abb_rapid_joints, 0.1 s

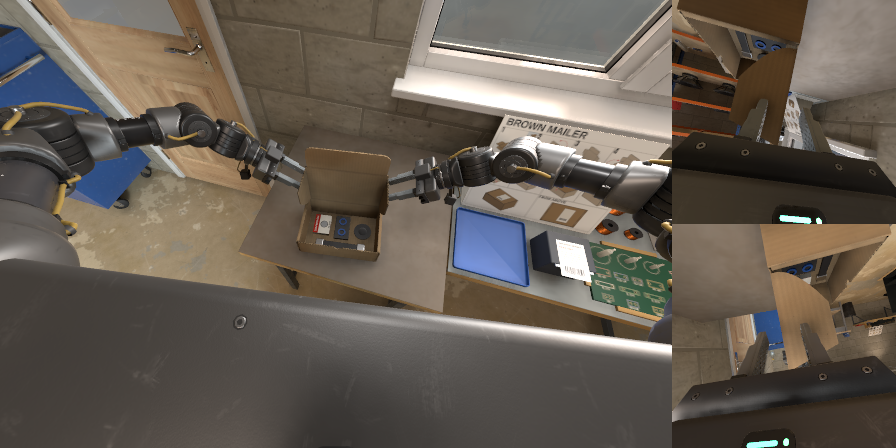R joints 73 41 -99 95 -26 19 55, 527 -99 184, 2 82 -58, -100 2 0, 44. L joints 74 47 -99 90 -31 30 48, 534 167 184, -2 -82 -57, 100 -2 0, 44. Torso joints 819. Base. Camera 115 8 726, 46 6 -89, 13 -99 0
T_ROB_R: MoveAbsJ [73.0,41.5,-99.2,95.4,-26.4,18.9,55.3], vmax, fine, tool0;
T_ROB_R: g_MoveTo 44.2;
T_ROB_L: MoveAbsJ [73.6,46.6,-98.6,90.2,-31.2,29.7,47.8], vmax, fine, tool0;
T_ROB_L: g_MoveTo 44.1;
Set_torso [819.3];
Set_base [0.0,0.0,0.0];

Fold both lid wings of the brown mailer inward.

T_ROB_R: MoveAbsJ [72.3,38.4,-98.3,95.6,-26.4,16.0,56.9], vmax, fine, tool0;
T_ROB_R: g_MoveTo 33.4;
T_ROB_L: MoveAbsJ [72.6,44.3,-97.4,91.7,-30.7,26.2,49.9], vmax, fine, tool0;
T_ROB_L: g_MoveTo 33.3;
